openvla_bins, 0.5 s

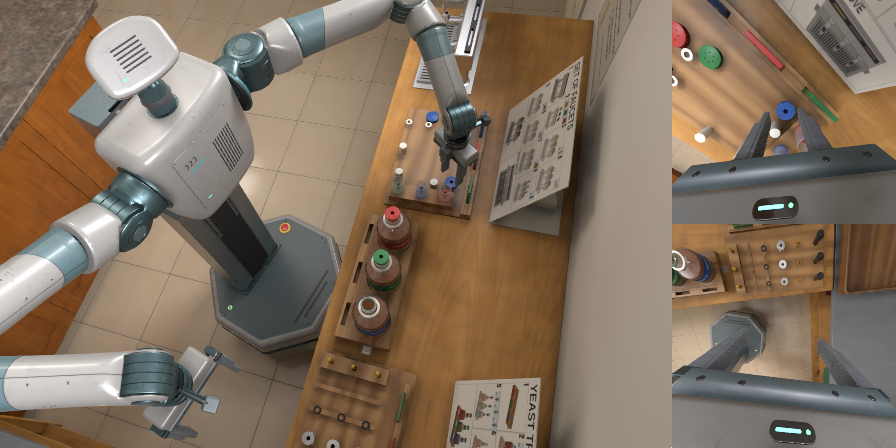R -242 340 955, 14 44 89, -52 80 -31, 128. L 343 -147 1451, 14 45 88, 56 70 -44, 51. Base. Camera 1345, -14 -44 -89

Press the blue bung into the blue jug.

128 128 128 128 128 128 255 128 129 128 128 128 128 101 128 128 128
